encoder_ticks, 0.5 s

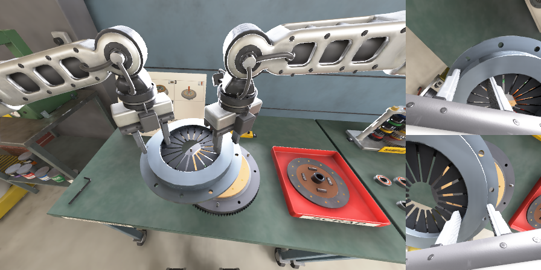R joints 109 28 -97 116 -76 85 54, 355 -60 230, 3 0 -100, 53 -85 1, 49. L joints 90 40 -77 118 -81 102 111, 356 124 227, -5 0 -100, 52 -86 -2, 50. Torso joints 468. Base. Head 0 45. Camera 123 0 494, 71 0 -71, 0 -100 0
3287,2372,950,3366,1188,3014,2665,49,3076,2499,1169,3393,1127,3206,3311,50,468,0,0,2048,2049,2560

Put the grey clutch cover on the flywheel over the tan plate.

3275,2549,914,3423,1166,3030,2497,38,3074,2327,1130,3279,1059,3174,3407,39,469,0,0,2048,2049,2560
